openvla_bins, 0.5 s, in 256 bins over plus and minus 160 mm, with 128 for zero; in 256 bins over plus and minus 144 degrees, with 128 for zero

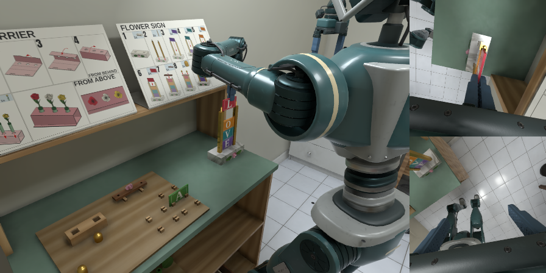R 446 -301 950, -1 88 47, 89 -20 40, 110. L 110 -163 1082, -5 90 43, -73 -33 60, 3. Base. Camera 639, 1 -88 -47

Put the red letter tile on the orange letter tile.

128 128 128 128 128 128 255 126 156 141 130 129 126 0 128 128 128
